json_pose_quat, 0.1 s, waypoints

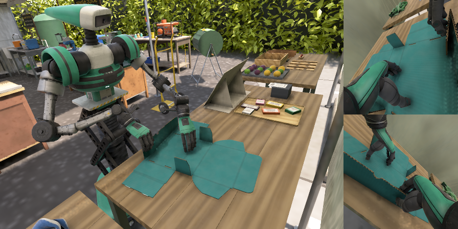R 434 -99 54, 15 0 -99, 98 11 14, 7, tips 16 38 123, 21 61 125, 4 59 125, -13 58 121, -28 59 109. L 547 50 16, 1 -1 -100, -71 70 -1, 81, tips 12 1 124, 21 -95 126, 3 -95 125, -12 -97 122, -27 -96 107. Base. Camera 1037 -612 618, -57 68 -46, 79 60 -9
{"right": {"position": [0.434, -0.099, 0.054], "rotation": [0.053, 0.664, 0.745, 0.050], "gripper": 0.007, "thumb": [0.016, 0.038, 0.123], "index": [0.021, 0.061, 0.125], "middle": [0.004, 0.059, 0.125], "ring": [-0.013, 0.058, 0.121], "little": [-0.028, 0.059, 0.109]}, "left": {"position": [0.547, 0.050, 0.016], "rotation": [0.001, -0.384, 0.923, -0.005], "gripper": 0.081, "thumb": [0.012, 0.001, 0.124], "index": [0.021, -0.095, 0.126], "middle": [0.003, -0.095, 0.125], "ring": [-0.012, -0.097, 0.122], "little": [-0.027, -0.096, 0.107]}, "base": [0.000, 0.000, 0.000]}

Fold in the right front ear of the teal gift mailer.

{"right": {"position": [0.440, -0.104, 0.054], "rotation": [0.054, 0.658, 0.750, 0.048], "gripper": 0.008, "thumb": [0.015, 0.036, 0.123], "index": [0.020, 0.064, 0.125], "middle": [0.004, 0.063, 0.124], "ring": [-0.013, 0.062, 0.122], "little": [-0.028, 0.064, 0.109]}, "left": {"position": [0.544, 0.051, 0.006], "rotation": [-0.004, -0.385, 0.923, -0.003], "thumb": [0.015, 0.000, 0.125], "middle": [0.004, -0.095, 0.125], "ring": [-0.012, -0.096, 0.122], "little": [-0.028, -0.098, 0.106]}, "base": [0.000, 0.000, -0.001]}
